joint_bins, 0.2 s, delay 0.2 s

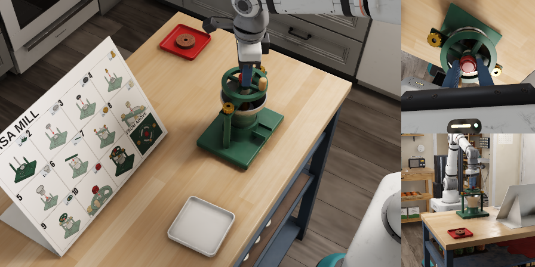R joints 2 12 100 0 68 146, 535 -14 212, 0 0 -100, 54 -84 0, 30. Torso joints 442. Base. Camera 142 834 1116, 33 -55 -77, -86 -52 0

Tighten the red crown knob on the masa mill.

128 127 129 128 126 142 92 128 128 128 128
